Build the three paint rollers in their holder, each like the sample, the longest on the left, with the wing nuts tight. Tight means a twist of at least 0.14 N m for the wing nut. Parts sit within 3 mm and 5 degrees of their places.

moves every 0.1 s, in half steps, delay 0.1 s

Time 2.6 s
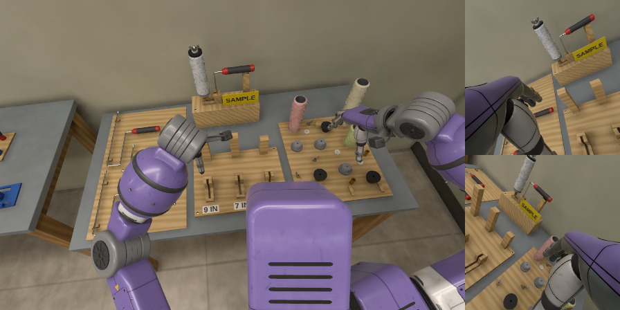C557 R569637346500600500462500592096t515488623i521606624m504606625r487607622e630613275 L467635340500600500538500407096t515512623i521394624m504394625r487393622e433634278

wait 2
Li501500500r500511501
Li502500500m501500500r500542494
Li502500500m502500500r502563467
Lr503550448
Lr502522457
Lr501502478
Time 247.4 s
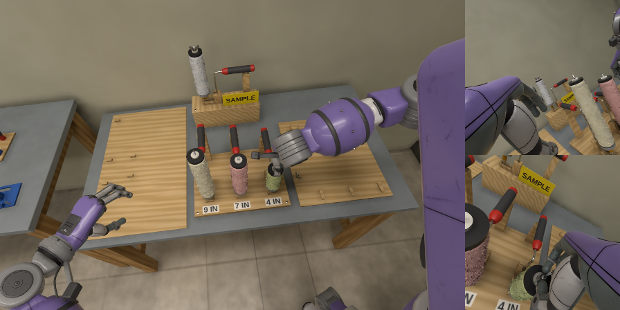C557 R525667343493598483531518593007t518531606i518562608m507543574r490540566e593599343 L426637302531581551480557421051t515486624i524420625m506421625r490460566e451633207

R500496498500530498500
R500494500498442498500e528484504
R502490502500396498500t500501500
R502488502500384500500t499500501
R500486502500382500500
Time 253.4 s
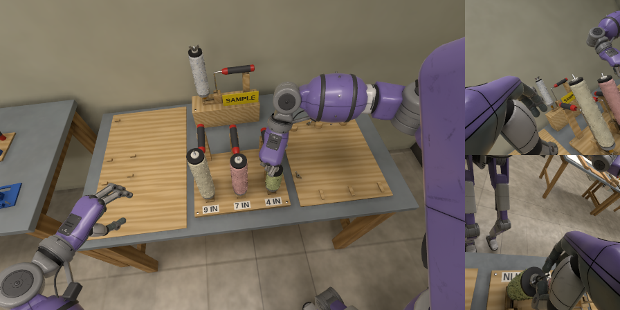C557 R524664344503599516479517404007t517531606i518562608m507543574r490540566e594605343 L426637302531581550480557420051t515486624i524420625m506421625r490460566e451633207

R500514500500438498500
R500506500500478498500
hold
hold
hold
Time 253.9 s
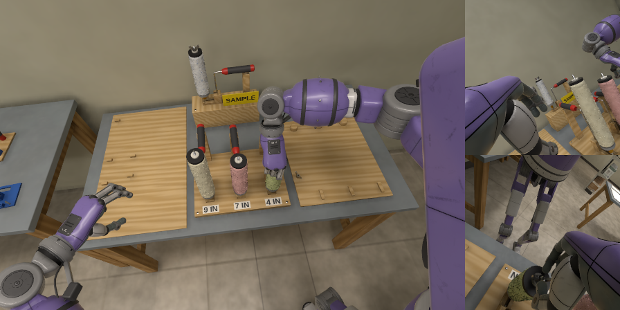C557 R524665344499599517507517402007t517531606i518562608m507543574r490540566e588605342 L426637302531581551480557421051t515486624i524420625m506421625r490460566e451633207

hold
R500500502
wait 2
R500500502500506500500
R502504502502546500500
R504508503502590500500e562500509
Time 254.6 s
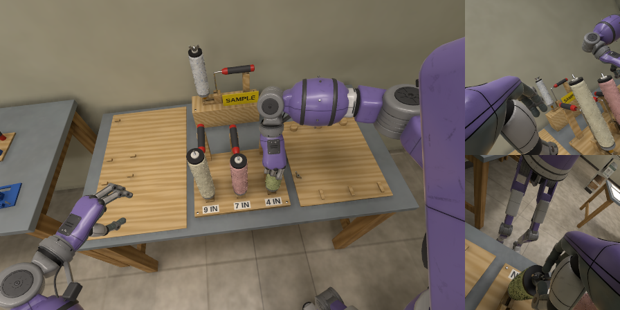C557 R524665344499599517505517402007t517531606i518562608m507543574r490540566e588605342 L426637302531581551480557421051t515486624i524420625m506421625r490460566e451633207

R504506503502612502500
R503500505500618502500
R502500502500616502500e576488499
R502500502500612502500t501500500
R501498504499610504500
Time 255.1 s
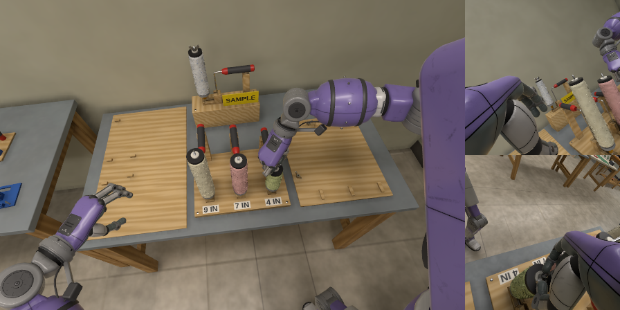C557 R525667345516598510417519448007t517531606i518563608m507543574r490540566e609603343 L426637302531581551480558421051t515486624i524420625m506421625r490460566e451633207

R503498505499604504500
R504500503500600502500
R502500500500600502500
R500500500500596502500
R502500500500582502500
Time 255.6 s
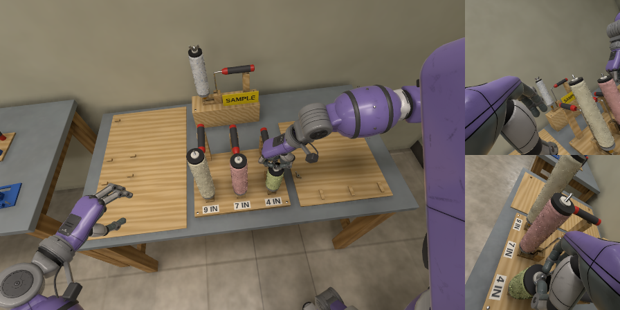C557 R526667344517598495406518529007t518531606i518562608m507543574r490540566e615601343 L426637302531581551480557421051t515486624i524420625m506421625r490460566e451633207

R500500500500566500500
R500500500500558500500t500501500
R500500500500556500500
R502500500500546500500e475496503
R502500500500536500500
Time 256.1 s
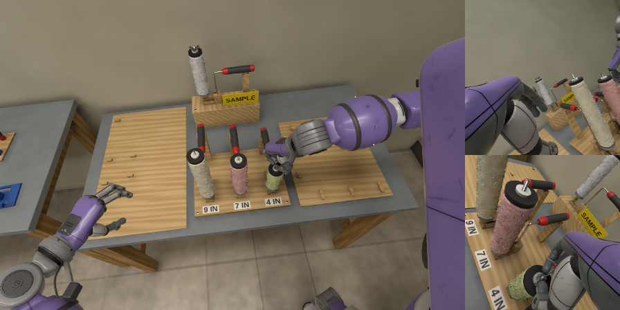C557 R526666344510599486441517579007t516531607i518563608m507543574r490540566e610604343 L426637302531581551480557421051t515486624i524420625m506421625r490460566e451633207

R502500500500530500500
R502500500500530500500t503502500
R502500500500532498500
R500500500500530498500t505502499i499499499
R500500500500520500500
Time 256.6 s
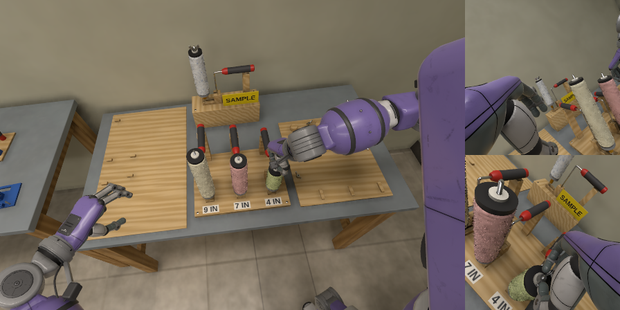C557 R526666344505599484470517594008t514531607i518563608m507543574r490540566e605604344 L426637302531581551480557421051t515486624i524420625m506421625r490460566e451633207

R502500500500514500500t506502499
R500500500500498500500t507503499i499498499
hold
Rt507503499
Rt508503499
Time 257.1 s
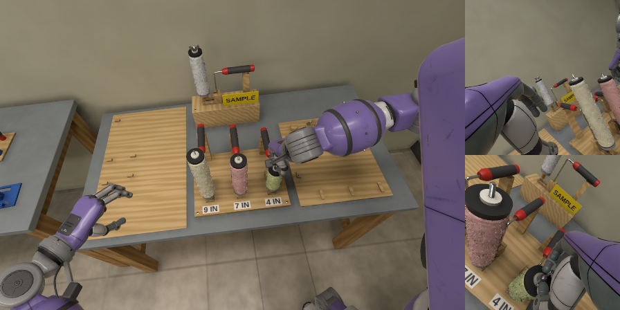C557 R526667344504599483474517595008t515531607i518563608m507543574r490540566e604604343 L426637302531581551480557421051t515486624i524420625m506421625r490460566e451633207

hold
Rt508504499
R502500500500500500500
R502498500500480498500
R502498500500456498500t507504498
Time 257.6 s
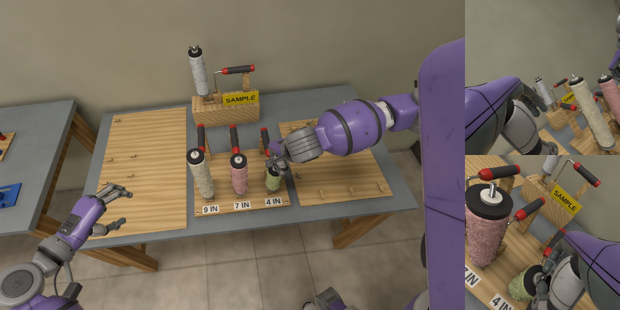C557 R526667344504598483473517595007t517531607i518563608m507543574r490540566e605604343 L426637302531581551480557421051t515486624i524420625m506421625r490460566e451633207

R502498500500442498500
R500498500500442500500i500498499e529490498
R498498500500462500500
hold
R500502500500498500500t496498501
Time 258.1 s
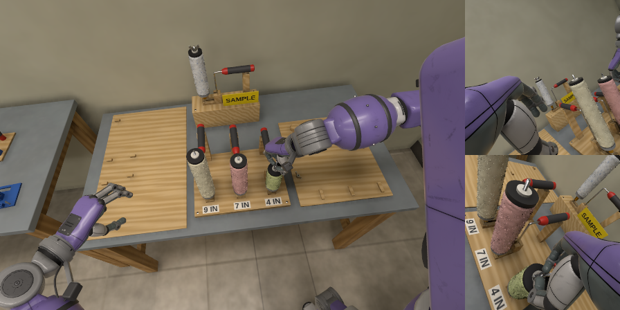C557 R526666344512598487436518575003t523534605i518562607m507543574r490540566e611603343 L426637302531581551480557421051t515486624i524420625m506421625r490460566e451633207

Rt496497502
Rt495497502i500500501
Ri500501501
R500498500t498498500i500503501
R500482500t499493500i499508500
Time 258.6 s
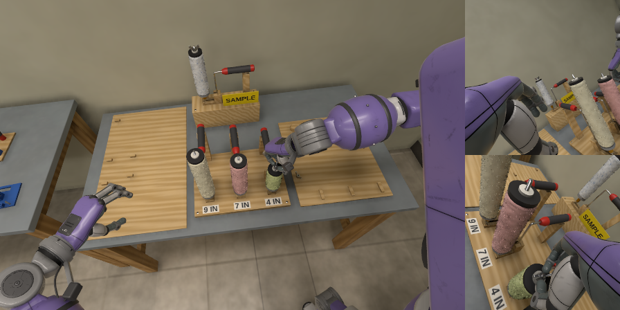C557 R526666344512598487435518574006t518532607i518562608m507543574r490540566e611603343 L426637302531581551480557421051t515486624i524420625m506421625r490460566e451633207

R500466502500498500500t499491501i499509500
R503470505500482502500t499493501
R506488509501464506500t499497500
R516502522501454506500t500499499
R524510534501448506500
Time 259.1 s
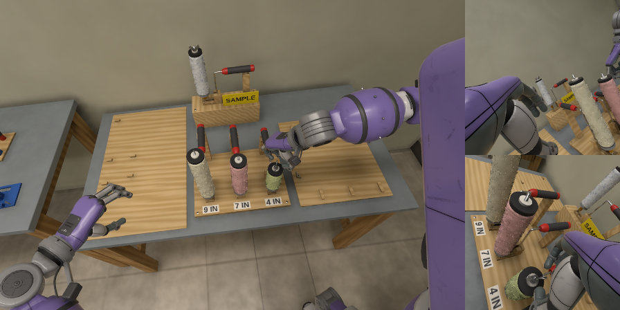C557 R527661345511599489426516565020t517523607i517571608m507543574r490540566e615601343 L426637302531581551480557421051t515486624i524420625m506421625r490460566e451633207

R532520543500446508500e551502488
R539530549500448508500
R547546549500448508500
R551564541500446508500
R555582530503446507500
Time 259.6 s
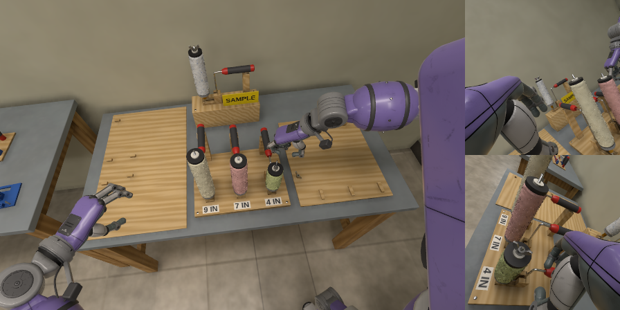C557 R537670357508600494402509518020t517522606i517571608m507543574r490540566e628605339 L426637302531581551480557421051t515486624i524420625m506421625r490460566e451633207

R556592518503448507500
R550600504503448507500
R545600499503446507500
R533596497503446507500
R519584496501450506500e464548497
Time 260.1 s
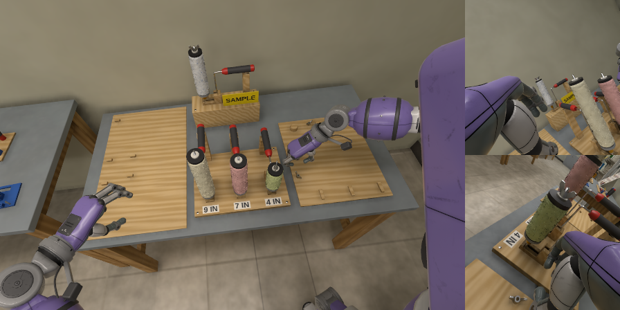C557 R550695360503600499405503470020t517522606i517571608m507543574r490540566e628620336 L426637302531581551480557421051t515486624i524420625m506421625r490460566e451633207

R509568496501466504500e464536499
R504550499502482502500
R502526500
hold
hold
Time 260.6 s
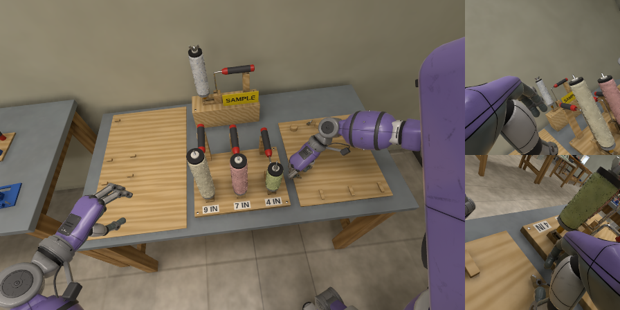C557 R552709360500600499413500450020t517522606i517571608m507543574r490540566e622626336 L426637302531581551480557420051t515486624i524420625m506421625r490460566e451633207

R498512502502498500500t500502500i500497500
R497524504t500505500i500495500
R497528504i500495500
R498522502i501495500
Ri501495500
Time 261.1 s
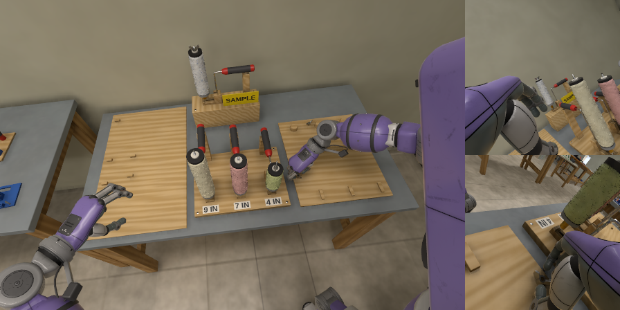C557 R551713360500600500414500450013t517527607i517566608m507543574r490540566e619629335 L426637302531581550480557420051t515486624i524420625m506421625r490460566e451633207

R500504500t501502500i501495500
Rt500503500i500495500
R500500500t500503500i500495500
Rt500504500i500495500
Rt500504500i501494500
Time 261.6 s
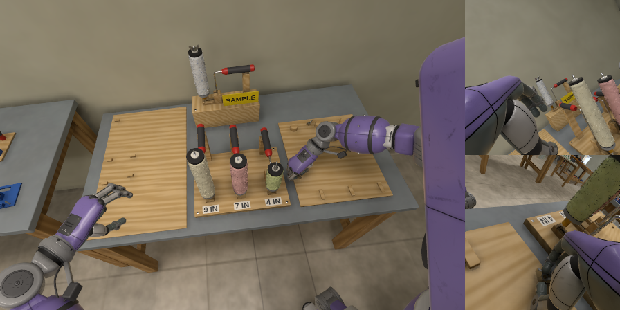C557 R551714360500600500414500450007t517530607i518560608m507543574r490540566e619629335 L426637302531581551480557421051t515486624i524420625m506421625r490460566e451633207

Rt500504500i501494500
Rt500500499i500498498
Rt501503497i501496496m500500498r500500499
R500498500t501506496i501494495m500500497r500500497
R500480500m500500497
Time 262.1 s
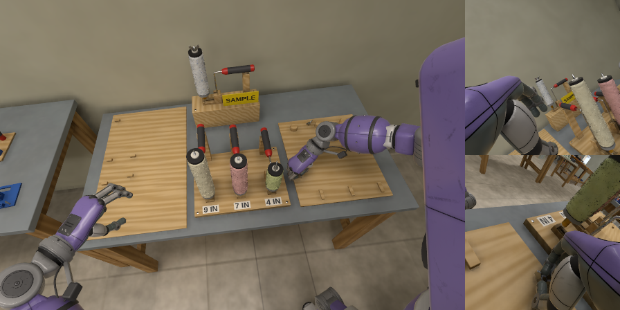C557 R551714360500600500414500450003t518532606i518557608m507543573r490540565e619629335 L426637302531581551480557421051t515486624i524420625m506421625r490460566e451633207

R500456500t500503498i501494497m500500497r500500497
R500424500500502500500t500501499i501496498m500500497r500500497e531454510
R496394499m500500497e534440513
R490378500500502500500t499501499m500500497r500501498e531438510
R482368500498504500500m500500497r500501498
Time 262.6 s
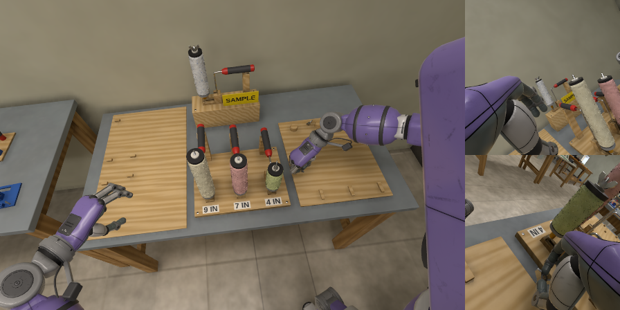C557 R551695360500600501413500450003t518533607i519557609m507544568r490540560e627617337 L426637302531581551480557421051t515486624i524420625m506421625r490460566e451633208

R472372498t500502498i501495497
R458374493t500503498i501494497m500501498r500501498
R442380486500502500500i501494496m500501498r500501498e474452517
R427396479t500504497i501493496m500501498r500501498e457454520
R408408469500502500500t500503498i501494497m500501498r500501498
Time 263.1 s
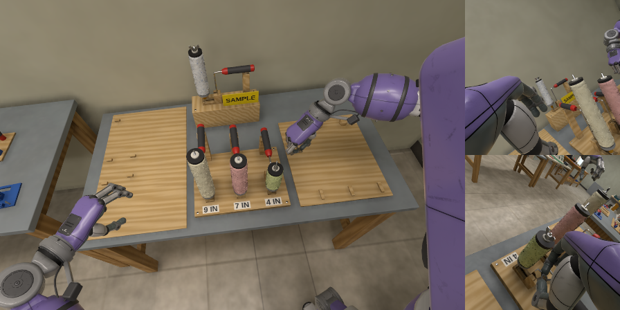C557 R540662358500600501412500453003t518533607i519557608m507545564r490542557e623604341 L426637302531581550480557420051t515486624i524420625m506421625r490460566e451633207

R396424462498502500500t500501499i501496498r500501499
R387440456t499500499m500500501r500500501
R387454452500502500500m500499502r500499502e408472509
R386462450m500499503r500499502e405472503
R395470454502502502500t500501499e409478497
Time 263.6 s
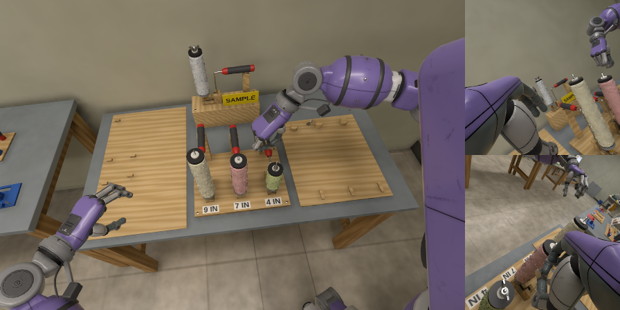C557 R514646348501600500411501454004t518532606i519557608m507545564r490542557e605599344 L426637302531581550480557420051t515486624i524420625m506421625r490460566e451633207

R421486465500502502500t500502499
R454498478t500503498i500496497m500500499
R478504489i500495497m500500498r500501499
Ri501495497r500501498
Rt500501499m500501498
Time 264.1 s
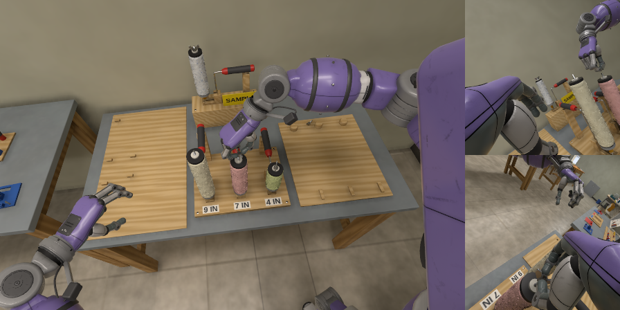C557 R496642340500600500411500455003t518533606i518557608m507544565r490542558e589596343 L426637302531581550480557420051t515486624i524420625m506421625r490460566e451633207

Rt500500499i501496498m499500500r501500500
Rm500500502r500499502
R500504502501500506500
R499506504500502510500
R499506504500502512500
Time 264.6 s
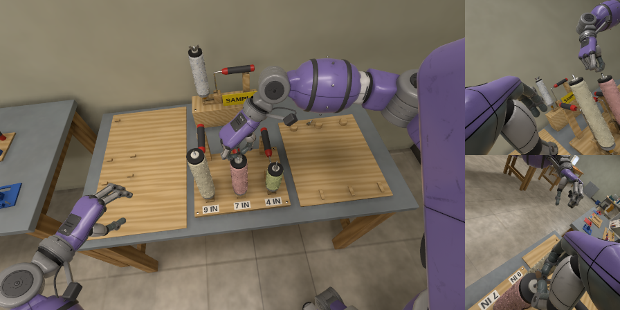C557 R496642340498600500411499455004t518532606i519557608m507544565r490542558e590597343 L426637302531581551480557421051t515486624i524420625m506421625r490460566e451633207

R499506504498500512500
hold
hold
R500504500
R500508500
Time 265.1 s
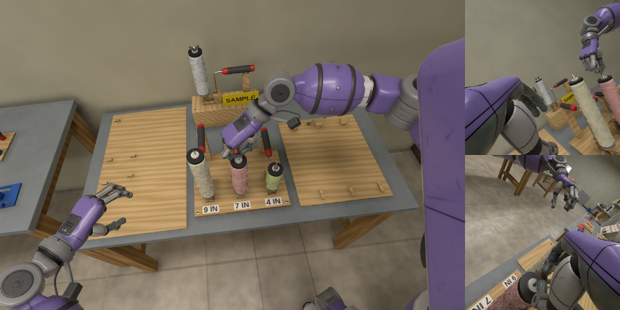C557 R496644341491600499411491455004t518532606i519557608m507545566r490542558e593600343 L426637302531581551480557421051t515486624i524420625m506421625r490460566e451633207

R500512500
R500512500
R500512500
R500512500
R500512500
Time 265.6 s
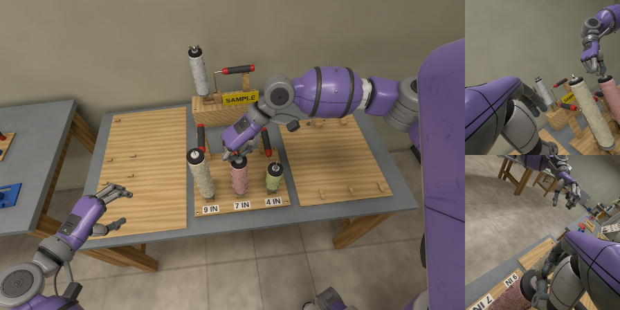C557 R496647341491600499411492455004t518532606i519557608m507545566r490542558e593601343 L426637302531581551480557421051t515486624i524420625m506421625r490460566e451633207

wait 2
Rm500500501r500500501
Ri500499499
Rt500499500i500501500m500500499r500500499
Rm500500499r500500499
Rt500497501i500502500
Ri500502500
Rt500498500
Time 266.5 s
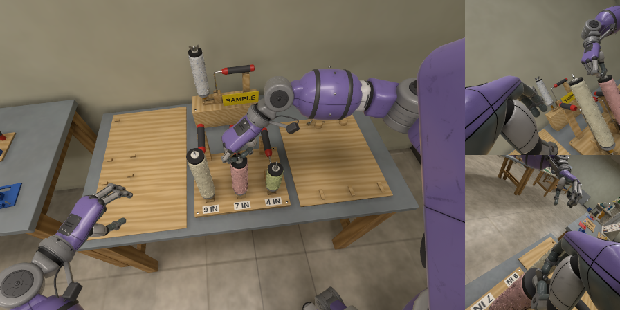C557 R496648341491600499411492455007t518530607i519559608m507545566r490542558e593602343 L426637302531581551480557421051t515486624i524420625m506421625r490460566e451633207

R500498502503516486500t500501500i499503500m500499504r500499504
R499496504506536471500t500502500m500500506r500499505e474446497
R498492502505560468500m499500506r500499505
R500492502502584472500m499500504r500499504
R502496500500598482500e484436490
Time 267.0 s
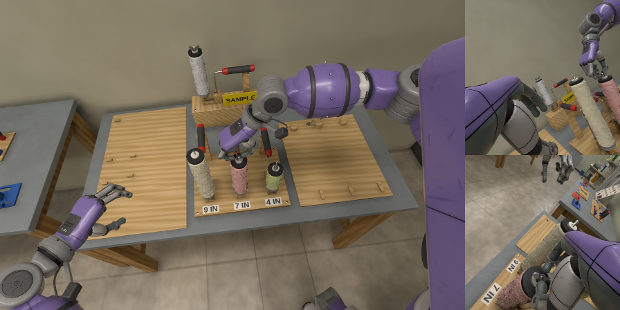C557 R496647341511599501401511487007t518531607i518562608m506544572r490540564e589593343 L426637302531581551480557421051t515486624i524420625m506421625r490460566e451633207

R504498501500602492500m500500502
R502498498498604498500
R502498498498608500500
R500500498500614500500e455468480
R500500498502616500500i500499499
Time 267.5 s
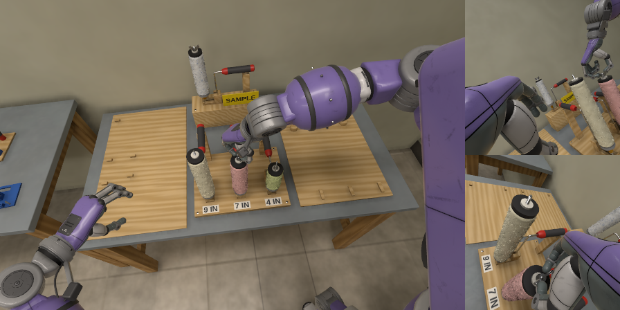C557 R497647341510598486442518579008t517531607i518563608m506544574r490540565e581579339 L426637302531581550480557420051t515486624i524420625m506421625r490460566e451633207

R500498498502616500500
R501500496500616502500t500501499e432498472
R501500496498614502500
R499500496498612500500t501502499e433512468
R499500496500564498500
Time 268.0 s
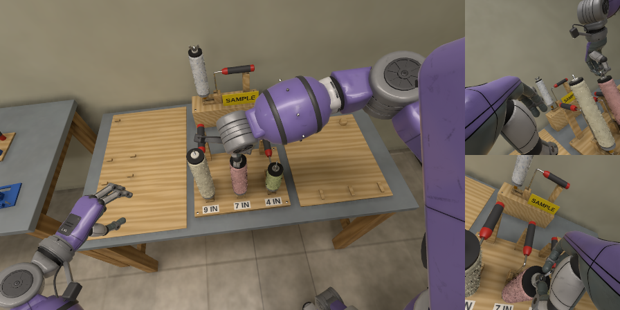C557 R497647340492598484541518589008t517531606i518563608m506544574r490540565e564579331 L426637302531581550480557420051t515486624i524420625m506421625r490460566e451633207

R500496500500472498500
R502492502500408500500i500498499e550480523
R502488502498386500500
R500486502498382498500i500499500
R498488502500384500500t500499500i500501500e568508528
